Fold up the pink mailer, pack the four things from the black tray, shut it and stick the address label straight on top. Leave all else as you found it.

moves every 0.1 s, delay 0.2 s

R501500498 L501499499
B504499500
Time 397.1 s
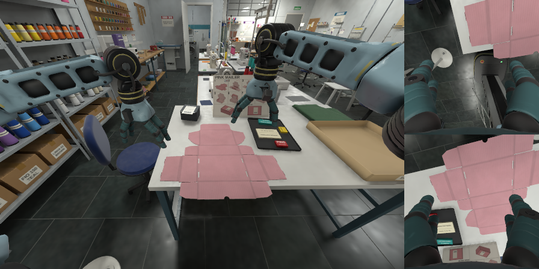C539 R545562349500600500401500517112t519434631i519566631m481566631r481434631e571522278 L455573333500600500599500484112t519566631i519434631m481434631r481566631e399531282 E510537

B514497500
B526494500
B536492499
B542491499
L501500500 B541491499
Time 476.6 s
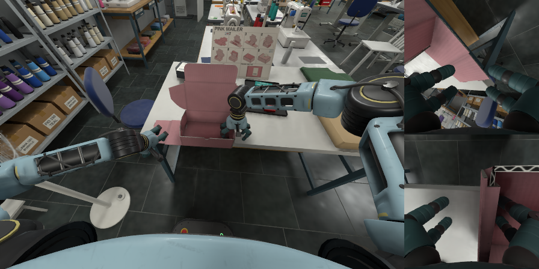C554 R539631343510599498401510506067t519460625i519543625m481549626r481459624e583544295 L451625327502579561429544445044t519530614i519470614m481470615r481530614e383573260 E503553

R499498500501500498500i500499500m500492499 L493534493522508523500
R500505500m500490499 L496535501523508523500
R500511499m500491499e494504502 L497536506523508524500e519533503
R500511499 L498536510523508524500e522533505
L498534513521507523500e522530507
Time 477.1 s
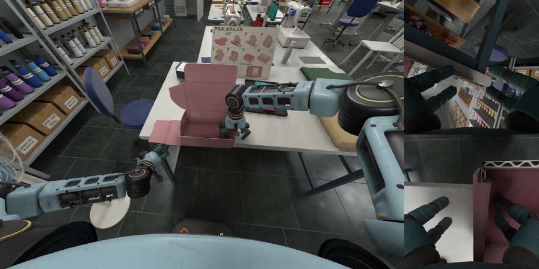C554 R539632344512599498401512506065t519460625i519541624m481544625r481459624e582544296 L447638324487554583411531466044t519530614i519470614m481470615r481530614e385582255 E503553

Rm500497501 L500524519514505516500
R503507499 L502513523
Ri500502501 L503503524
Rm500497502 L502494521500502500500
L499477516500508496500
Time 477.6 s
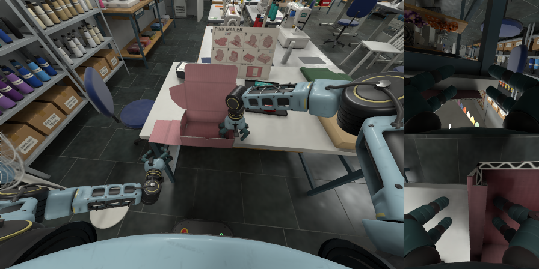C554 R538632344510599499401510506063t519460625i519539624m481542624r481459624e582544297 L447648332484531594403514478044t519530614i519470614m481470615r481530614e393593259 E503553

Ri500503501 L498460512499516493500
Ri500503502 L501450509498522494500
Rm500496502 L507448508498524498500
Ri500503502 L516449506498523502500
L524452505498521505500m500499500
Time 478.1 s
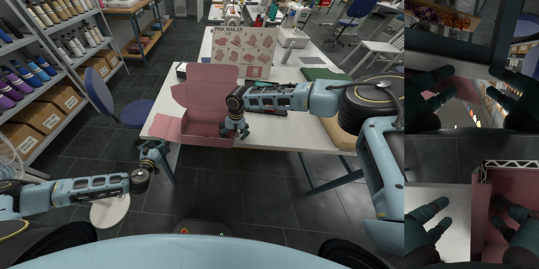C554 R538632345510600499401510506064t519460625i519539624m481541624r481459624e582544296 L446638337499532595402519492044t519530614i519470614m481470614r481530614e386584258 E503553

Ri500504501m500498502 L531455504498520506500
L535459503498519507500
Ri500505501 L541465502498519506500m500498500
L541472501498517506500
Rm500498502 L530482500498512504500
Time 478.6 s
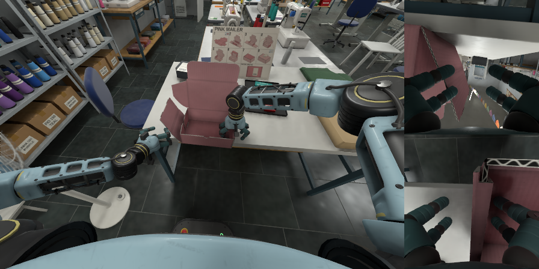C554 R538632345510600499401510507064t519460625i519539625m481540625r481459624e582544297 L456619339525537590403514521044t519530614i519470614m481471614r481530614e381571256 E503553

Lm500498501
Ri500505501 Lm500498501
Rm500498501 L502499500
Lm500498501
Ri500506501m500499501
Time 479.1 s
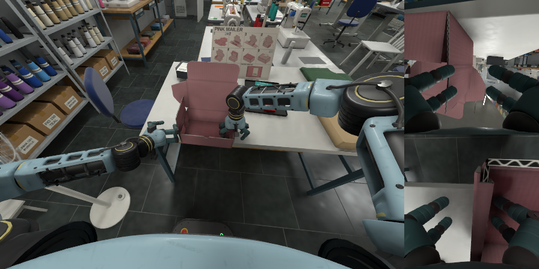C554 R538632345510600500401510506064t519460625i519540625m481540625r481459624e582544296 L467612340536540584407509536044t519530614i519470614m481470614r481530614e382570259 E503553

L486510500501493498500
L462526499502482494500e497501489
L445536502500482497500
L441535507495494505500
L446528518491508516500
L456518529489518524500m500499500
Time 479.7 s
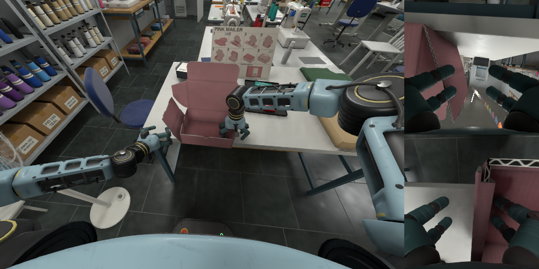C554 R538632345510600499401510506064t519460625i519540625m481541625r481459624e582544296 L457618340526538589404513523044t519530614i519470614m481469615r481530614e380570256 E503553

L472506536492517522500m500500499
L488495537
Ri500506500 L505489528498501500500m500501500
L518487515498493487500
L526486504498488477500
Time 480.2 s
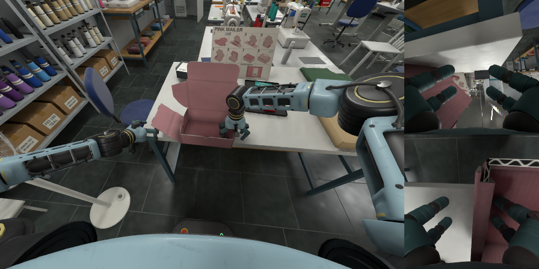C554 R538632345510600499401510506064t519460625i519540625m481541625r481459624e582544296 L440626352528555579408492538044t519530614i519470614m481470614r481530614e379564255 E503553

L530485497498487472500
Ri500506501 L532486495496490471500
L534488495493495471500
L536489495490500472500
L538489495488502474500m500499499
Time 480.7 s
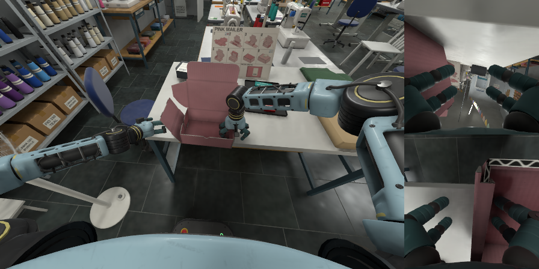C554 R538632345510600500401510506065t519460625i519541624m481541625r481459624e582544296 L451620354534547581406525524044t519530614i519470614m481470615r481530614e381568259 E503553

L540487494485504480500
L542484494482505487500
L544483492478506492500
L546485491474507495500
L538489491478507496500e514485530
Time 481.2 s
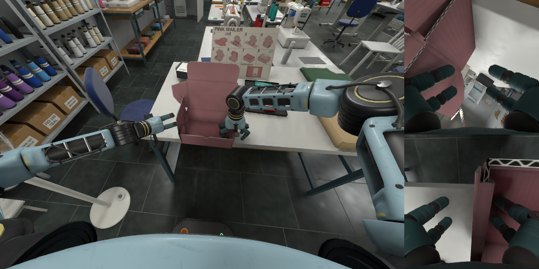C554 R538632345510599499401510506065t519460625i519541624m481541625r481459624e582544296 L468615351551550570420557518044t519530614i519470614m481470614r481530614e383569263 E503553

Rm500498502 L525493493486505498500i500497501
Li500493503
Rm500499502 Li500492503
hold
Li500493502
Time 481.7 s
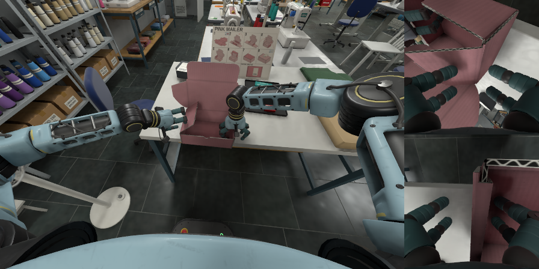C554 R538632344510600499401510506065t519460625i519540625m481540625r481459624e582544296 L479611349558561554424564509041t519530614i519473613m481470614r481530614e387564273 E503553

Ri500507501 L501502500500500500500i500494502
L502502501498500500500i500494502
L503506502492502500500
L504509503486504500500
Rm500499501 L505511504482506499500
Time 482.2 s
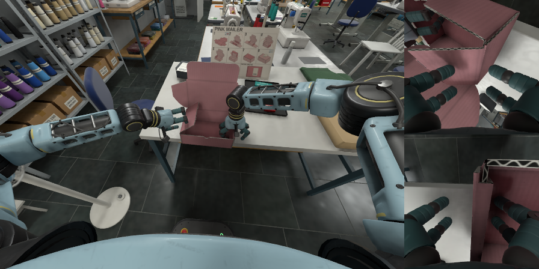C554 R538632345510600500401510506065t519460625i519540625m481540625r481459624e582544296 L479611349559562552424565509044t519530614i519470614m481470614r481530614e388564274 E503553

L506511505481507500500
L507511504482509502500
L507511503484511505500
L507511501487513509500i500497500
L507512501490514512500
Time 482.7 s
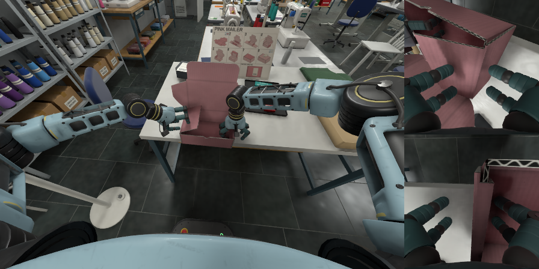C554 R538632345510600499401510506065t519460625i519541625m481541625r481459624e582544296 L481615350563571532425566500046t519530614i519468615m481470614r481530614e392564280 E503553

L507513500491514514500
L505513500493513514500i500498500
L503509500495509511500i500498499
Ri500506500 L502505500498504506500i500499499
hold
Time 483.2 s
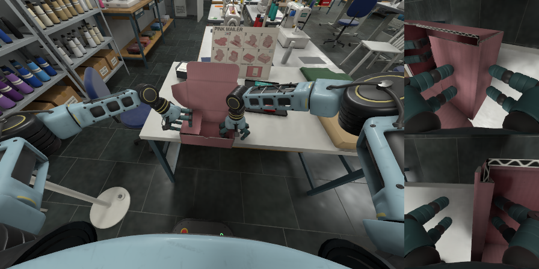C554 R538632344510600499401510506065t519460625i519541625m481541625r481459624e582544296 L483620349553584506415553507046t519530614i519468615m481470614r481530614e402564289 E503553

Rm500498501
hold
Lt500499499m500501499r500498499
Ri500505501 L501504500499501503500t500496497i500499500m500504497r500496497
L502509499497502506500t500496496i500499500r500496496
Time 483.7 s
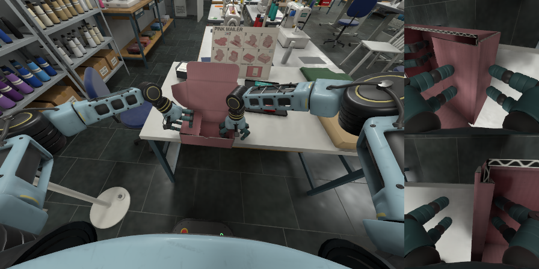C554 R538632344510600499401510506065t519460625i519541624m481541625r481459624e582544296 L483621349551586504414550508045t519530614i519469615m481470614r481530614e404564291 E503553

L503514499496503510500i500499500m500503497
L503516500495503511500t500498497i500500501m500503497r500498497
L503515500495503512500t500497498i500499500m500499500r500497498
L501514500496502513500t500496499r500497499
L500512499497502513500t500495500r500496500
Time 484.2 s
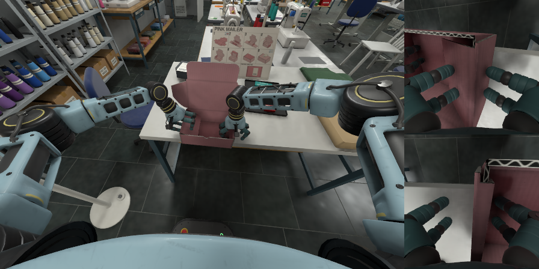C554 R538632344510600499401510506065t519460625i519541624m481541625r481459624e582544296 L484625349542591498410542509040t519525610i519469615m481475609r481526610e408564294 E503553

L499511499497501512500t500499500i500502500m500502500r500499500e519494510
L499510500498501511500t500494496i500514494m500513492r500490494
L499509500499500510500t500489492i500525487m500522485r500482488
Ri500504501 L498508500500500510500t500486489i500528482m500524481r500479483
L499506500501500510500t500489492i500518489m500517488r500483488
